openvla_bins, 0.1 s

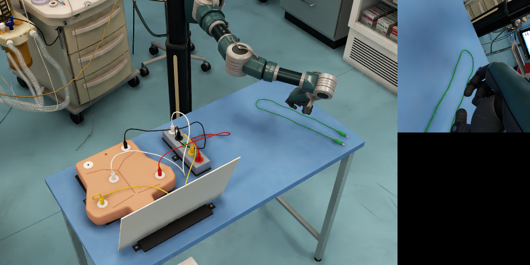R 392 -85 1895, 23 53 82, -79 -39 48, 11, tips 17 29 106, 18 66 108, 7 44 74, -10 40 66, -21 39 60. Base. Camera 1340, -1 -72 -69

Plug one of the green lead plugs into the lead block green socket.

137 131 128 119 113 120 30 128 128 128 128 128 128 128 128 128 128 128 128 128 128 128 128 128 128
